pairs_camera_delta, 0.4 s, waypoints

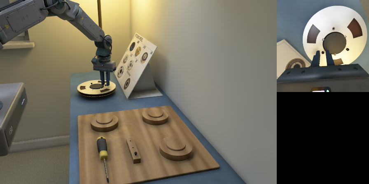R -176 -48 1284, -1 92 40, -95 -13 30, 18. Base. Camera 1320, 0 -92 -40

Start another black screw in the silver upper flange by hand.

position x=+0 y=-2 z=-2 rotation rx=+0.0 ry=+0.0 rz=-0.6 grip=-1 | base forward=+0 left=+0 turn_left=+0.0
